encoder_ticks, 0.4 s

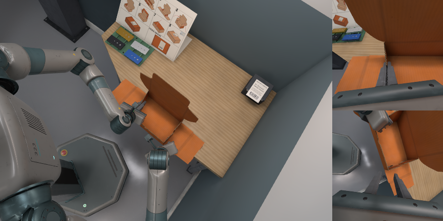R joints 28 39 -52 124 39 -86 -27, 497 -152 958, 28 23 -93, 96 -6 27, 45. L joints 35 18 -86 105 -5 -110 112, 510 111 880, 59 40 -70, 56 -83 0, 2. Torso joints 916. Base. Camera 344 -270 2099, 20 23 -95, 89 -45 8
2365,2495,1462,3455,2497,1075,1745,45,2447,2256,1064,3241,1989,799,3321,2,916,0,0,2048

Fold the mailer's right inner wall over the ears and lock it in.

2081,2594,1644,3454,2397,1447,1919,30,2442,2262,1072,3225,2010,837,3323,0,915,0,0,2048
